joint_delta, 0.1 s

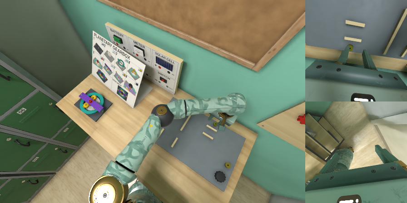R joints 107 66 -71 96 -145 146 153, 505 -404 187, 0 0 -100, 0 -100 0, 110. L joints 101 34 -82 60 125 -117 89, 649 293 71, -2 0 -100, -40 92 1, 40. Torso joints 213. Camera 275 229 776, 18 41 -89, 88 -46 -4

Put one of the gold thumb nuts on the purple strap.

R500500500501500501500500 L483445504417458537479500
